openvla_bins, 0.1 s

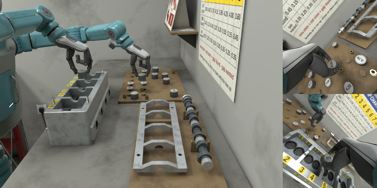R -224 -89 916, 8 93 37, 100 -7 -4, 17, tips 15 25 124, 16 70 125, 6 45 63. L 2 -92 1107, 6 93 37, -98 -1 19, 17, tips 16 -25 124, 15 -69 125, 6 -45 62. Base. Camera 430, -4 -93 -38

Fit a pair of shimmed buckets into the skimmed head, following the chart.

128 137 132 128 128 128 4 128 128 128 128 128 128 128 128 128 128 128 128 128 128 128 5 128 128 128 128 128 128 128 128 128 128 128 128
